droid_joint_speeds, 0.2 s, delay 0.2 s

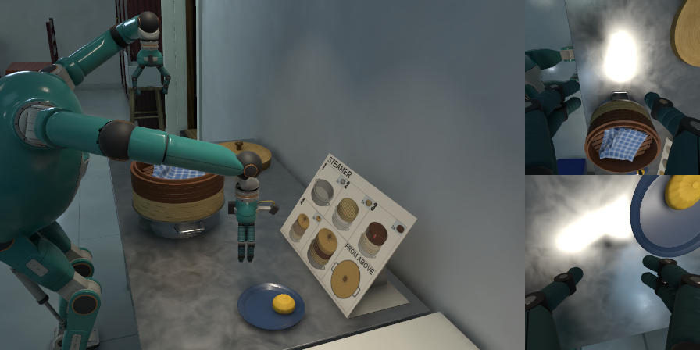R joints 97 87 -93 61 -70 75 -81, 526 -576 108, 1 -1 -100, -29 -96 0, 72, tips 0 -45 145, 12 44 147, -12 44 147. L joints 130 64 -67 109 -59 103 76, 394 114 360, 0 0 -100, 100 -8 0, 79, tips 0 48 146, 12 -47 146, -12 -47 147. Torso joints 419. Base. Camera 189 -1480 764, 35 84 -42, 93 -36 6

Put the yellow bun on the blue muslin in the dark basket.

[0.01, 0.00, 0.00, 0.01, -0.01, 0.00, 0.01, 0.42, 0.000, 0.000, 0.000, 0.000, 0.000, 0.000, 0.000, 0.000, 0.000, 0.00, 0.01, 0.00, 0.01, 0.00, 0.00, -0.01, 0.38, 0.000, 0.000, 0.000, 0.000, 0.000, 0.000, 0.000, 0.000, 0.000, 0.000, 0.057, -0.146, 0.00]
